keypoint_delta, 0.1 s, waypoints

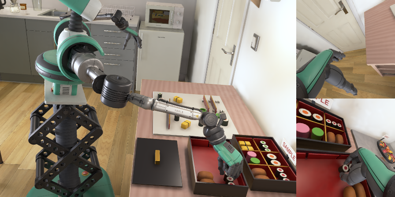R 333 654 785, 1 100 0, 81 -1 -59, 14, tips 14 26 124, 16 68 125, 6 43 69, -10 41 62, -21 40 56. L -70 478 1763, 0 100 0, -88 0 -48, 96, tips 15 12 123, 21 -106 124, 4 -106 125, -13 -107 122, -28 -104 102. Base. Camera 689, 3 43 90, 100 -7 0

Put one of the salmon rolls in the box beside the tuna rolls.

R501494500494500503502500497t501499500i500500500m500499503r500499502l500500501 L500500500501500501501500500 B500500500
